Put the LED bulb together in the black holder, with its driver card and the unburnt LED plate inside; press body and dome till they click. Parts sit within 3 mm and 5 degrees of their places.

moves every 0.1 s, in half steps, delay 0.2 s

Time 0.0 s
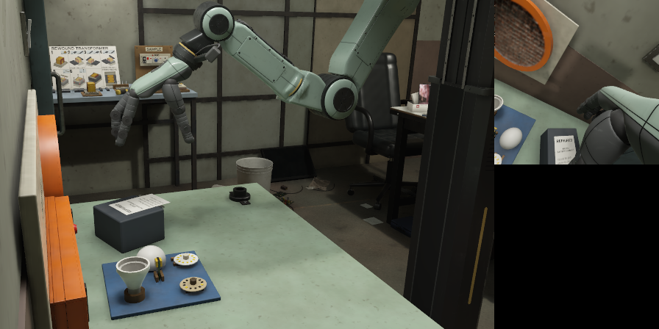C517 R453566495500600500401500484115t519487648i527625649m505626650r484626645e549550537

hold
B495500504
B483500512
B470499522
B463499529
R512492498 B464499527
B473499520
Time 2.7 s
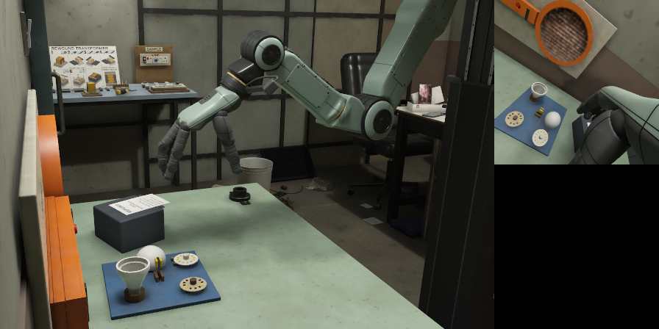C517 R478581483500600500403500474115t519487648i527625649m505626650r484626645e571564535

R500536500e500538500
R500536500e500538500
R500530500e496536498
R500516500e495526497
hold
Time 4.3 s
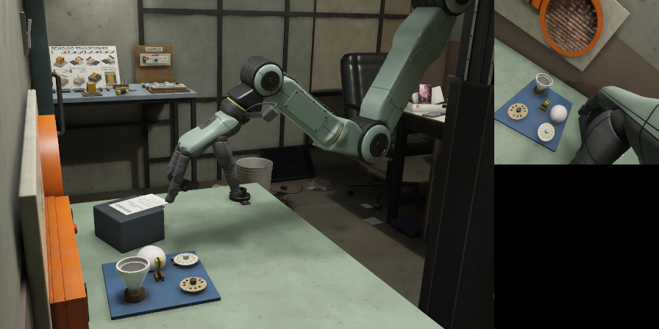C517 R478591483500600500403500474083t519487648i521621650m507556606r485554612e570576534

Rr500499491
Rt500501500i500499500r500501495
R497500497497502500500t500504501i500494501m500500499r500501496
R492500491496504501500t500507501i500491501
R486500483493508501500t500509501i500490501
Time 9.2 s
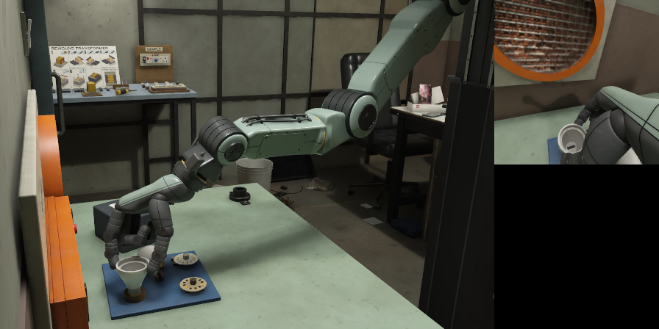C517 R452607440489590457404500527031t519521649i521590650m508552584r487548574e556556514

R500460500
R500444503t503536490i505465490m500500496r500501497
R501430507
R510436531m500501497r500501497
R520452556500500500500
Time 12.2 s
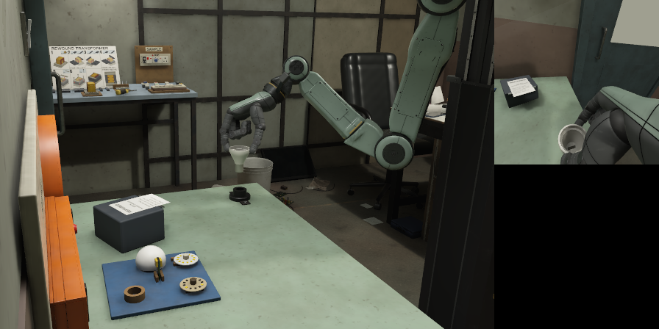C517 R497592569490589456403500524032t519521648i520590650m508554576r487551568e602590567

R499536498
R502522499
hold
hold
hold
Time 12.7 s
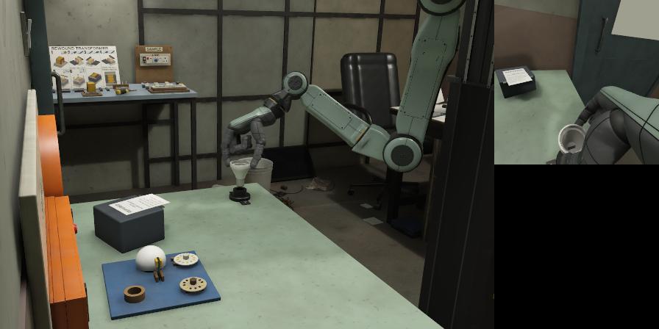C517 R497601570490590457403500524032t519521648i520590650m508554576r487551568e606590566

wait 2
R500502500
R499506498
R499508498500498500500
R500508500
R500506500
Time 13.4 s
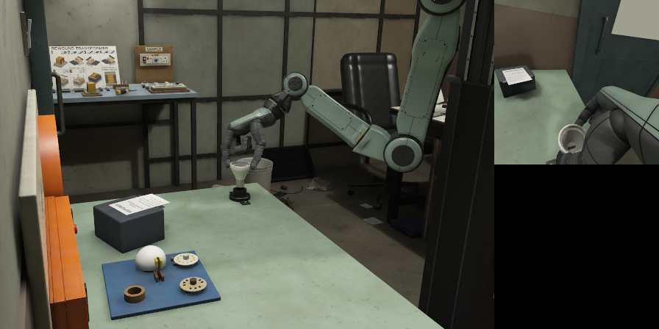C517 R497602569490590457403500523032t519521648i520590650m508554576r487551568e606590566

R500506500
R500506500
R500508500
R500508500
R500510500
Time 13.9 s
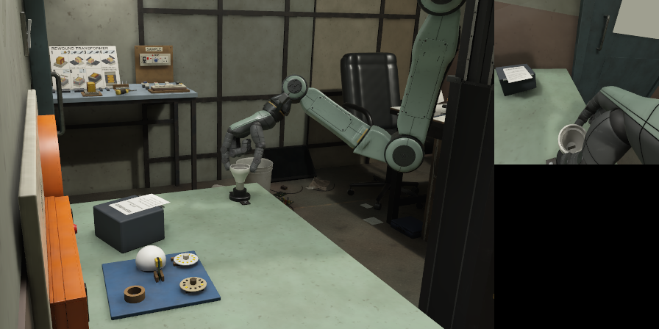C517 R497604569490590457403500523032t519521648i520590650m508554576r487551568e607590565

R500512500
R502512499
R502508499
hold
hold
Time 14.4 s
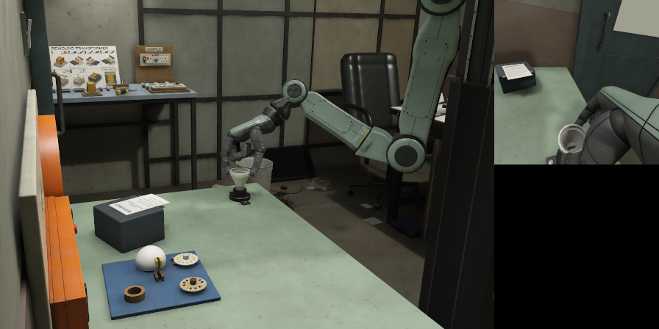C517 R497607569490590457403500523032t519521648i520590650m508554576r487551568e608590565

Rt503534491i505466490
Rt501517497i502483497
Rt500499500i500500501
Ri500501500
hold
Rt500499500i500500499
Ri500501500
Rt500495500i500505500m500500501r500499501
Rt500492500i500508500m500499506r500498506
Rt500494500m500498509r500497508
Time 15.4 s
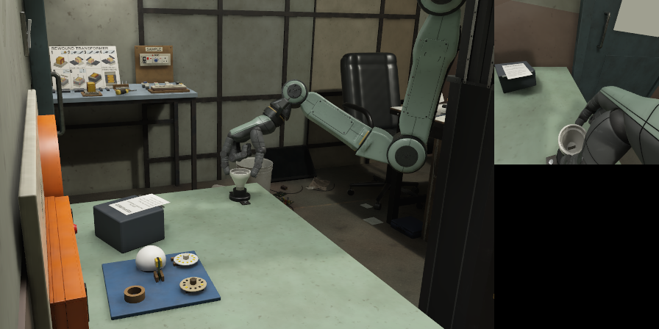C517 R497607569490590457403500523037t519518649i519593650m508554576r487551568e608590565

Rt500498500i500502500m500498509r500498508
Ri500499500m500500507r500499506
Rm500500505r500500504
R500492500t500501500
R500480500m500500502
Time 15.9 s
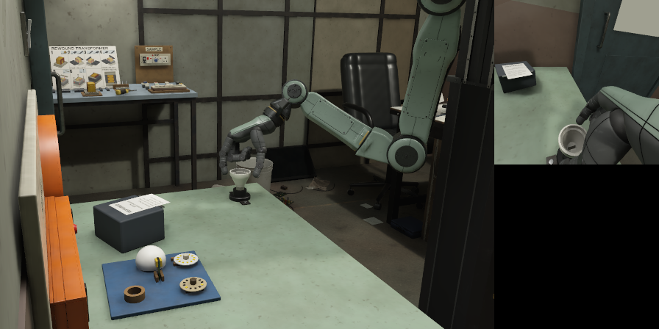C517 R497607569490590457403500523044t519513649i520599650m508552587r487548578e608590565

R496474501502500499500r500500501
R488472502505500496500
R476478502510498490500
R461486503514494483500
R458498503516494482500
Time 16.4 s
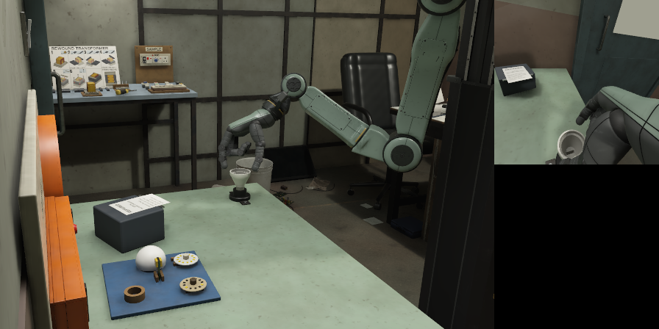C517 R495601570492591459403502523044t519513649i520599650m508552589r487548580e601589567

R463508502516496485500
R473520502511496488500
R486530501508498494500
R496538501503500497500
R498538501
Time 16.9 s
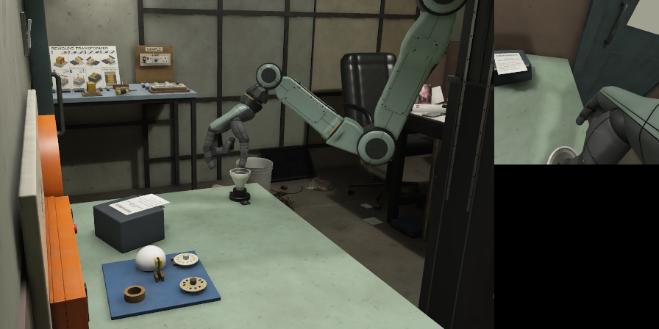C517 R487604571507595471403513519044t519513649i520599650m508552589r487548580e587586569

R500534500
R502530499
R500526500
R500524503
R500526503
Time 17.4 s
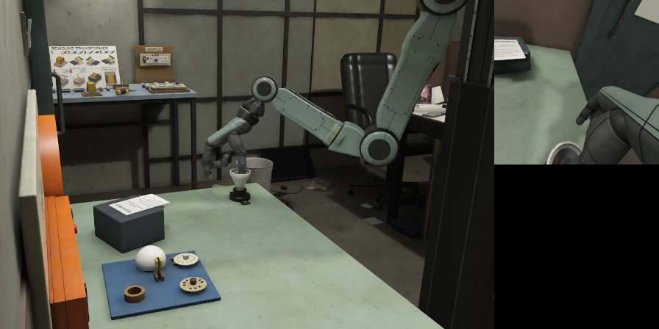C517 R486613571508596472403514520044t519513649i520599650m508552589r487548580e590587568

R501536502
R502538499t498504500
Rt497506500
Rt496508501
R506534495t496509501
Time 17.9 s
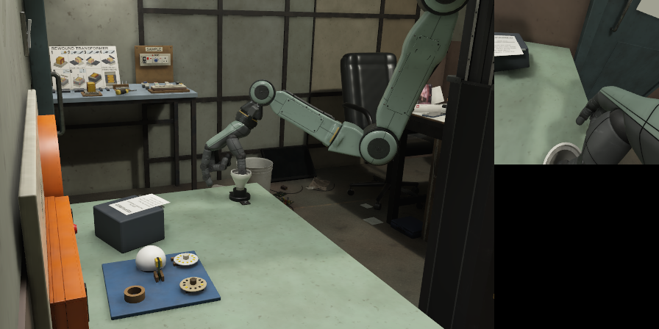C517 R486615572510595471403516519049t523508648i520599650m508552589r487548580e588586569

Rt495507501
R506526495t496508500i500496500
R505514496t497510500i500492500
R505490496t497513500i500490500
R503460497t497513500i500489500
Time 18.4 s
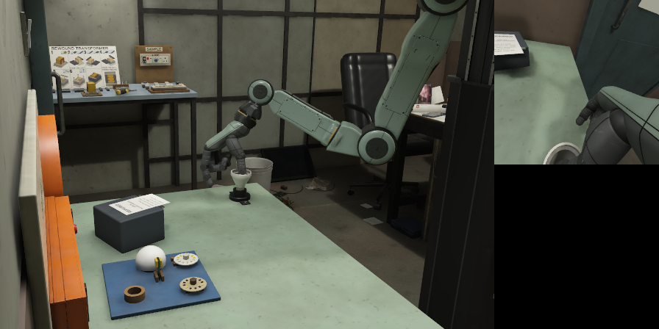C517 R486614572511595471403517519045t522510648i520595650m508552589r487548580e588587569

R499428493502500509500t499511500i501489500
R497408484502498509500t500509500i501489500
R493424457505496512500t500509500i500495500
R485458419507492518500t500510500i500495500
R480484397506492523500t500502499i500495499
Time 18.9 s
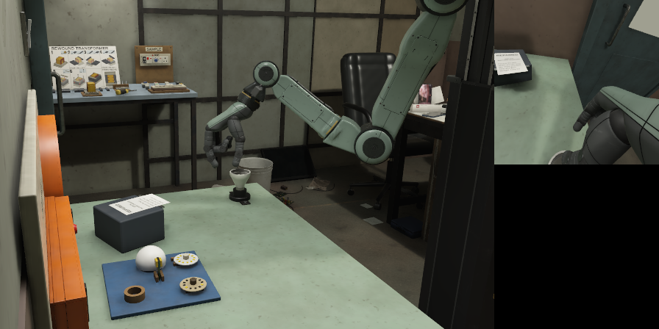C517 R485597567504596473402509519019t519528649i521580650m508552589r487548580e585586568

R481494392506492526500t501513497i502483496m500500497r500501497
R484500392507490525500t500501500i500499500m500500501r500501500
R482502393507490525500i500501500m500500501r500500501
R479502393509490524500t501510498i501493498m500500499r500500499
R478502391509490521500t500498501i499504501m500500501r500500501
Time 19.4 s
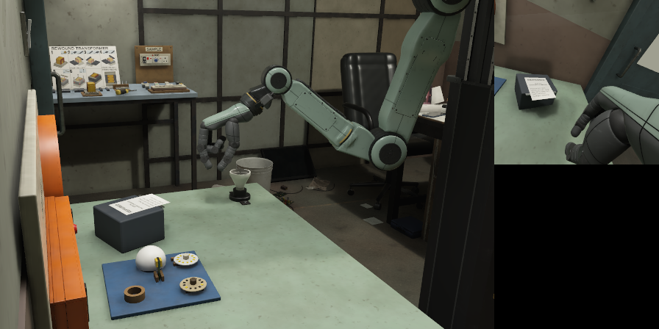C517 R479595538484597481402486510008t520536648i521573649m508552589r487549579e592588559

R478502391510490515500t500504499i500498500m500500499r500500499
R478500391510490512500t499494502i498509503m500500501r500500501
R478500391512490508500i499505501
R477500393514490504500
R475500391514490501500
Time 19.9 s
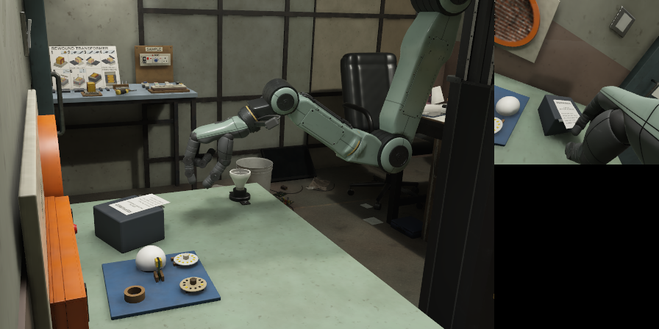C517 R473595508472596489404472498008t519537649i521575650m508552589r487549579e589586550

R475500391516490497500t500499500
R475500391518492493500
R475498391519492492500
R477498393519490492500
R478498397518490490500
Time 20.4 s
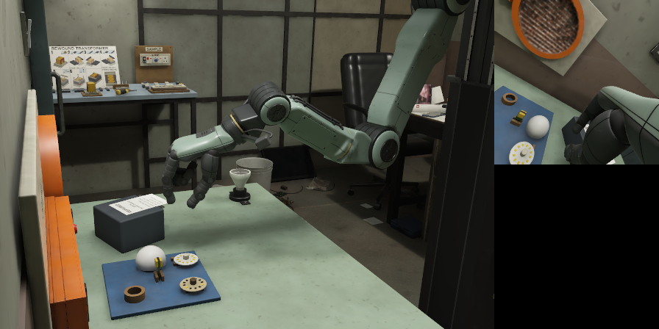C517 R466595479476597504404477486011t519535649i521577650m508552589r487549579e574576532

R479504408516492492500
R481510423515492493500
R487518446512492493500
R493522475509494495500
R498520494506496498500
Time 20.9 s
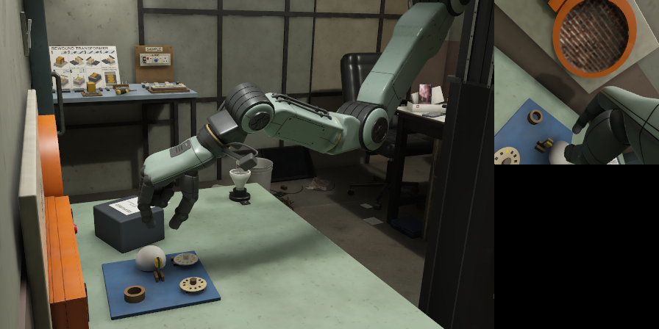C517 R461597456484597518404489475011t519535649i521577650m508552589r487549579e562560514

R498510501
hold
hold
hold
R498512501
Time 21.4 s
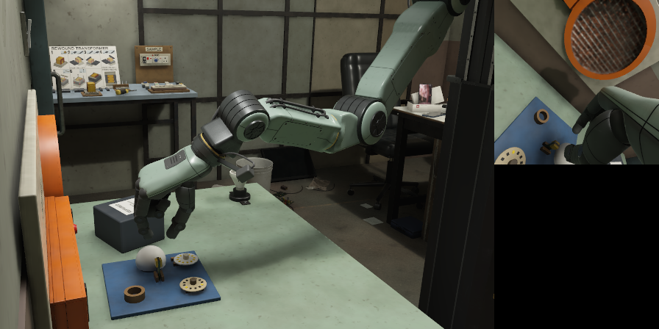C517 R461600455484597521404490473011t519535649i521577650m508552589r487549579e561559513

R496526501
R494542499
R496552498
R497546500
R500532500
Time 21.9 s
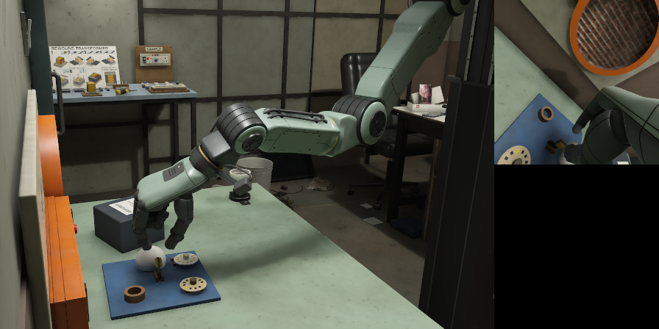C517 R460609455485597521404490473011t519535649i521577650m508552589r487549579e561559513

R500514500
R501504502
hold
hold
Rt500502500i500498500
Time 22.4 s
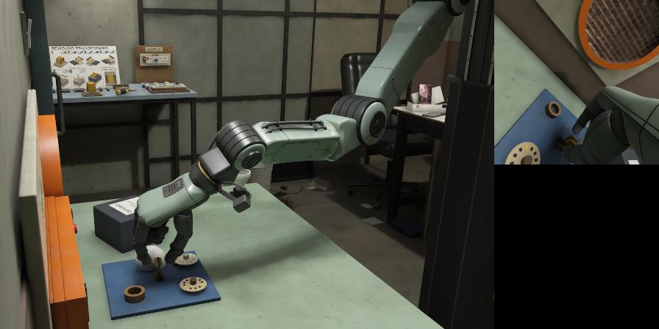C517 R460613455484597520404490473011t519535649i521577650m508552589r487549579e561559513

Rt500506500i500495500
hold
Rt500505500i500495500
Rt500505500i500495500
Rt500505500i501495500
Rt500502500
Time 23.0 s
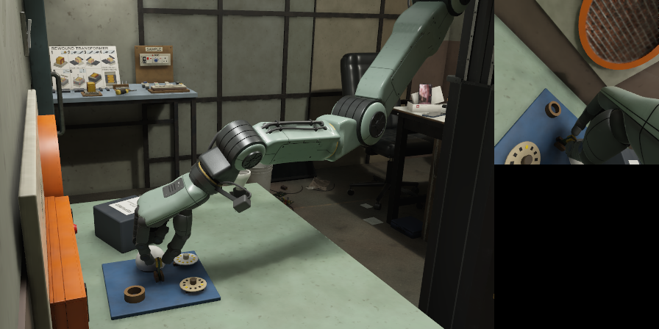C517 R460613455484597520404490473002t519541649i521571650m508552589r487549579e561559513

Rt501503498i501496498
Rt501507497i501492497m500500497r500500497
Rt501511496i501490496m500500496
R500498500i501491497r500500496
R500488500m500500496r500500497
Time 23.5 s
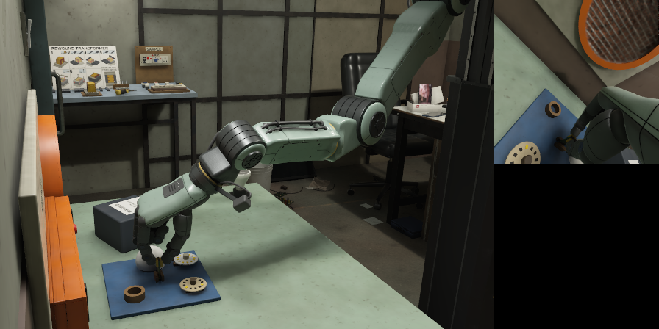C517 R460613455484597520404490473000t519543648i522569650m508553587r487549577e561559513

R500478500m500500496r500500497
R500468500r500500497
R500458500m500500496r500501497
R500440500
R501426504m500500496r500501497
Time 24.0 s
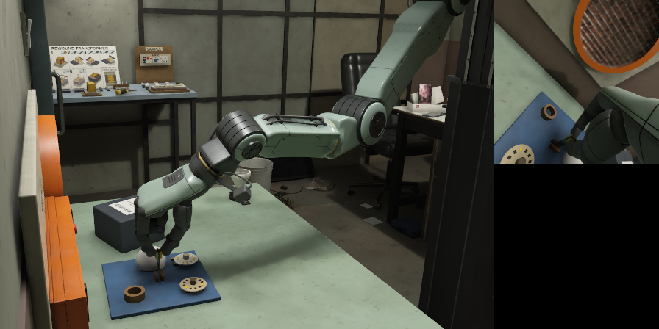C517 R460606455484597520404490473000t519543648i522569650m508553582r487549572e561559513

R507426528499500498500
R516436554m500500497r500501497
R526460579497500497500
R530484597497500497500m500501498r500501498
R531500604496500498500
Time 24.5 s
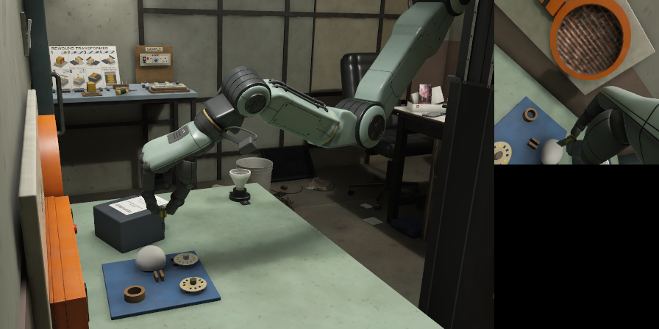C517 R463588466485597518404490473000t519543648i522569650m508553577r487551568e563564519

R532502603496500498500
R532502603497500497500
R532502603497500497500
R531502604497500497500
R531502604497500497500
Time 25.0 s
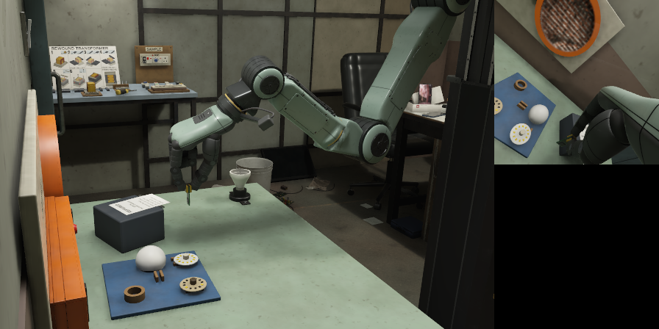C517 R472588494485598514404490473000t519543648i522569650m508554576r487551567e572577536

R532500603497500497500
R532500603497500497500
R531502604496500498500
R534502604496500498500
R532500603497500497500
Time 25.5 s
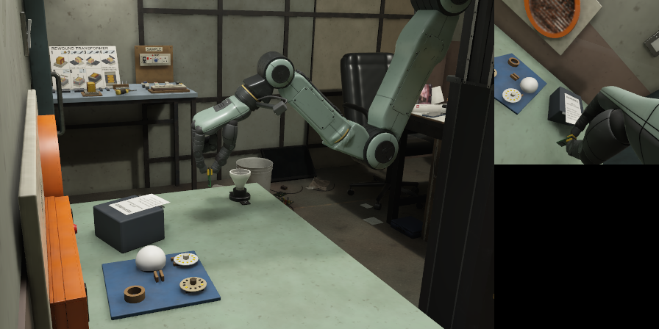C517 R481588522486599510405490472000t519543648i522569650m508554576r487551567e582584551

R531500601497500497500
R531502601497500497500
R531500601497498497500
R530498600496498498500
R530500597496500498500
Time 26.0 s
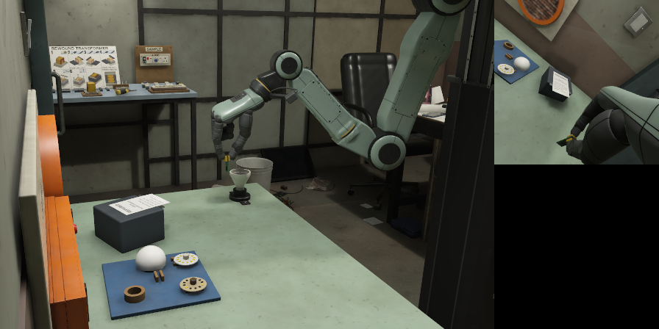C517 R490588550488599506405490471000t519543648i522569650m508554576r487551567e591588561

R526510582t502509497
R519518562500500497500
R512524537500500497500
R504526515
R501518502
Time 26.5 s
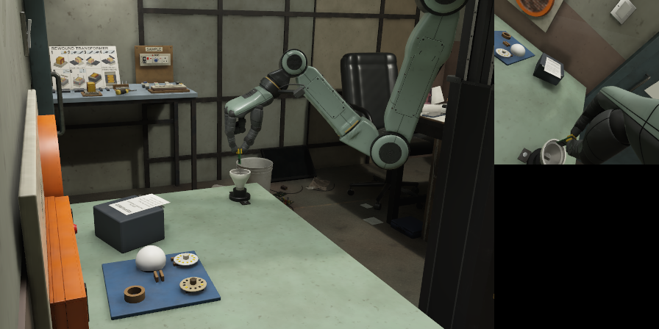C517 R496591569489599503405490471000t520543648i522569650m508554576r487551567e597589566

hold
hold
hold
R500508500500502497500
R498520501
R500530500
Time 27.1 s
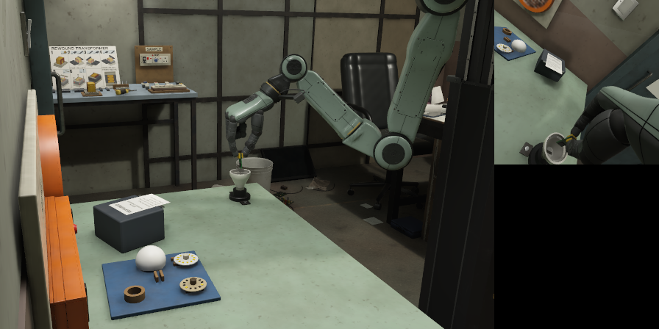C517 R497593570489599504405491471000t520543648i522569650m508554576r487551567e598589566

R500534500500502500500
R500532500
R500528500
R500520500
R500514500
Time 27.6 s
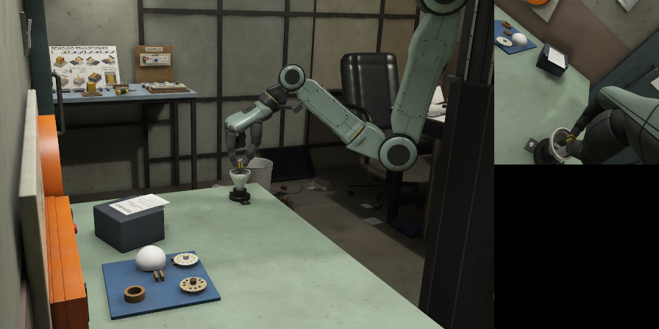C517 R497602570491600504404492473000t520543648i522569650m508554576r487551567e603590565

R500510503
R500506503
R500502500507500502500
R501502494514500504500
R504504486521500506500
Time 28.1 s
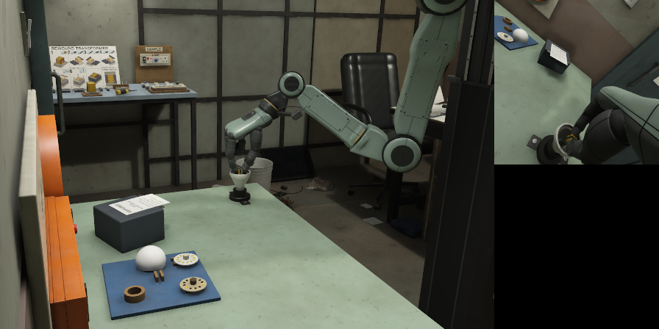C517 R496605570490599505404492473000t520543648i522569650m508554576r487551567e604590565

R507504484525500508500
R504502489
R500500497504498502500
hold
R500500500500500500500
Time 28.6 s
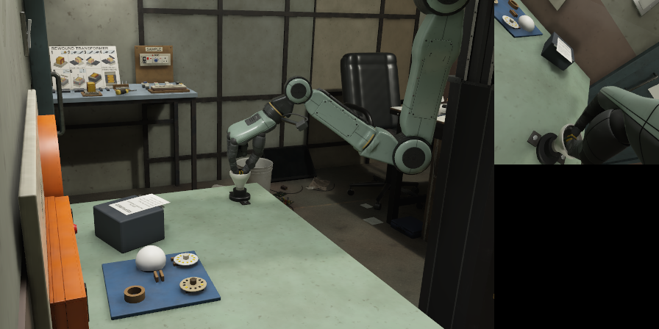C517 R497605568486597520405492472000t520543648i522569650m508554576r487551567e609591563

hold
Rt501507498i501493498
R500500500t500502499i500498499
Rt500499500i500501500
hold
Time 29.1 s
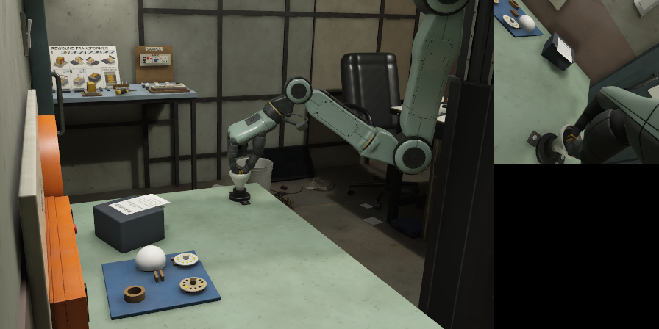C517 R497605568485597520405492471000t520543648i522569650m508554576r487551567e609591563

Rt500499500i500501500
Rt500499500i500501500
Rt500497500i499502500
hold
Rt501496500
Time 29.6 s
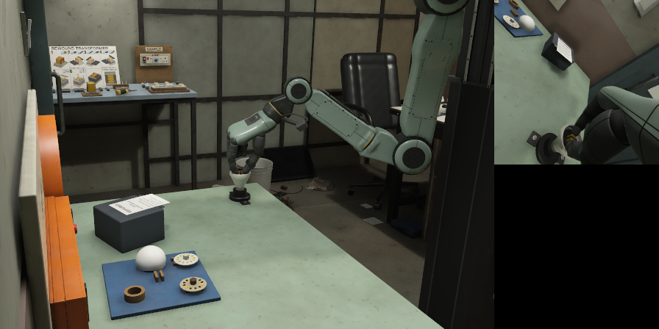C517 R497605568485597520405492471002t519541648i521571650m508554576r487551567e609591563

Ri500501500
Ri500502500
Rt500496501
R500498500t500495501
R500496500
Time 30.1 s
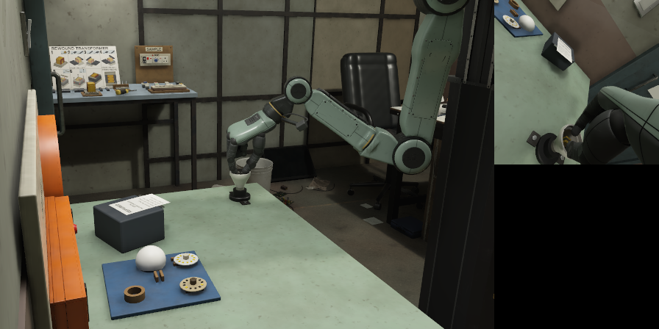C517 R497605568485597520405492471003t520541647i521572650m508554576r487551567e609591563

R500494500
R500494500t500495502
R502494499i499503501
R503492500i499502500
R503488500i499500500
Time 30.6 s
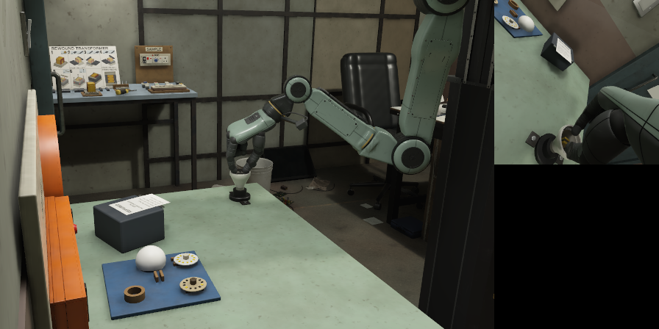C517 R497604568485597520405492471005t520539648i521573650m508554576r487551567e608590563

R501486502i500499500
R500482500
R500474500t500502500m500500502r500499504
R500468500i500501500m500499509r500499506
R500472500t500502499m500500507r500499508
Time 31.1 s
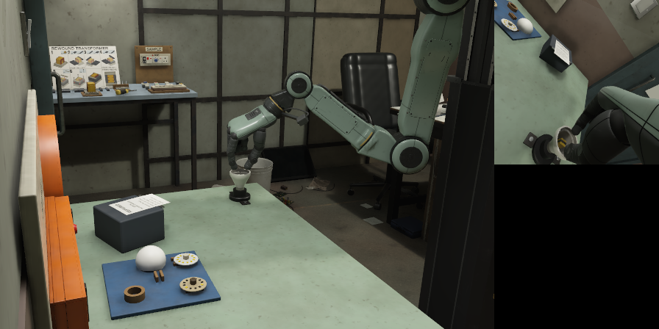C517 R497600568485597520405491471010t520535649i521574650m508554576r487551567e606590563

R500480500m500500504r500499507
R500490500m500498505r500499506
Rm500498505r500499504
Rm500500506
Rm500501502
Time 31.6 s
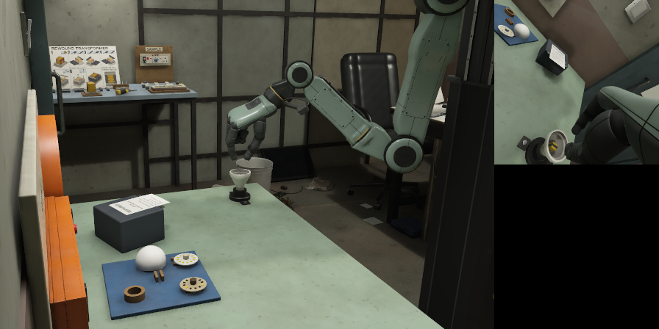C517 R497595568485597520405492471007t520538648i521575650m508552585r487549578e603590563

Rm500501501
Rt499495502i499507502
Rt499480504i498524503
Rt499463502i498540500m499500501
Rt501458498i500541496
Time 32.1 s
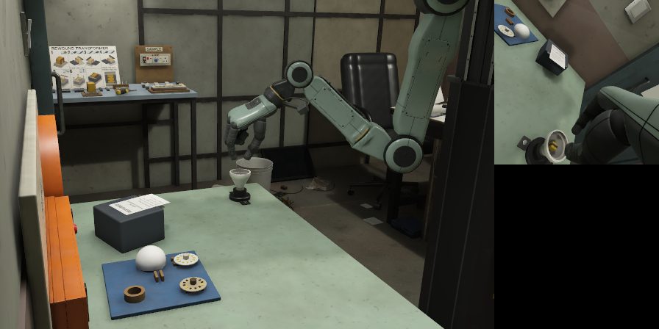C517 R497595568485597520405492471012t519535649i520579651m508552589r487549579e603590563

Rt501468495i501528495
Ri501513497
Rt500493498
hold
hold
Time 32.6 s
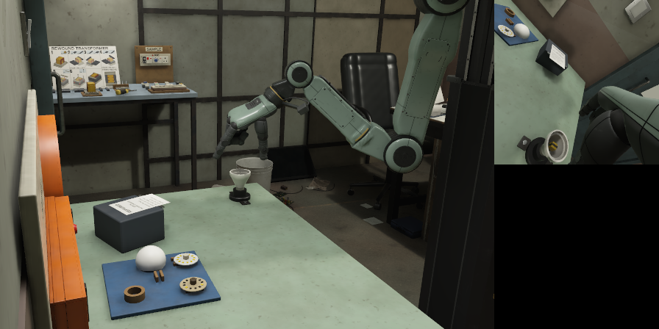C517 R497595568485597520405492471081t520489648i520625648m507552589r487549579e603590563

R497500490498502501500t500507501i500498500
R494500477497506505500t500510501i500495501
R490500459494508508500t500513501i500492501
R487500443490512510500t500511500i500491501
R484500427487516513500t500511500i500490501
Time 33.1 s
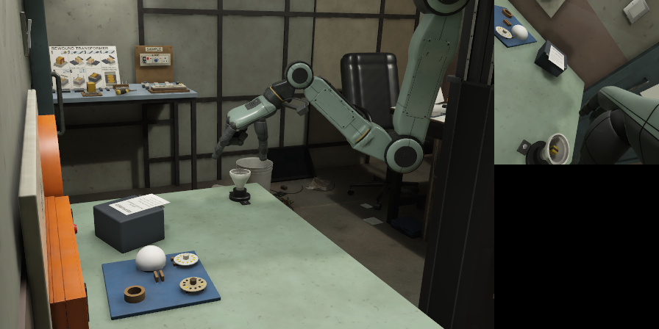C517 R496595565484597519404489474073t520495649i520622649m507552589r487549579e605590562

R482500414484518515500t500510499i500490500
R479500408484518518500t500510496i500489500
R477500405483520517500t500511489i499489496
R477500402485520513500t502512483i500489491
R477500402486520509500i501490486
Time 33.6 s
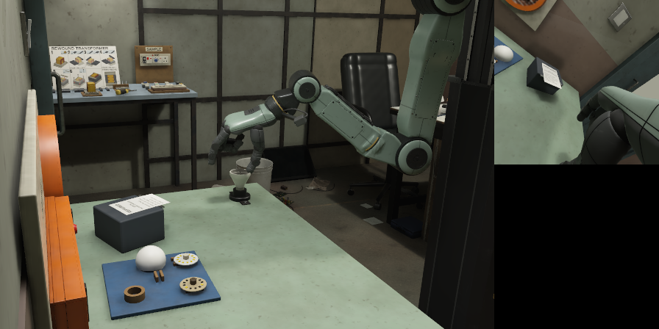C517 R491595542473596510404474492048t520512646i520605650m507552589r487549579e607590560

R475500404488522505500t501506490i502491484
R475500404488522502500t501506496i502491489
R474500402489522496500t501509498i502490495
R473500403492522491500t500510499i501490499
R473498403494522487500t500506500i501495500
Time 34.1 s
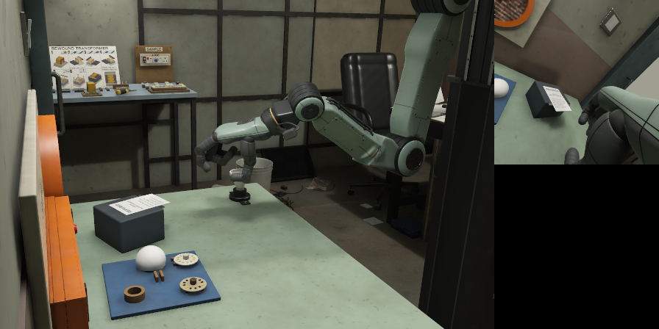C517 R484595515470595505406469516026t522525629i522588631m507552589r487549579e595588549

R471498402492522484500t500503500i501495500
R473498403492522481500t500499500i500496500
R472504406495522481500t500499500i500496500
R474524421495520484500t500502500
R478544435496518485500i500499500
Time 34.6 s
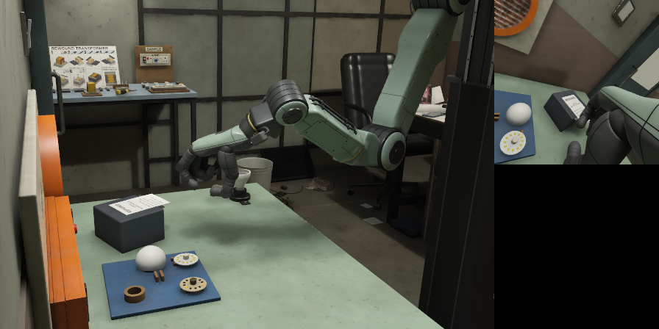C517 R477595488485599504409484539014t522532629i523578631m507552589r487549579e574574526

R484554459495512488500t500502499i500497499m500500499r500500499
R491558479496506493500t500500499i500499500m501500500r500500501
R496550495497504497500
R497532500t500501500i500501500r500500501
R498516501
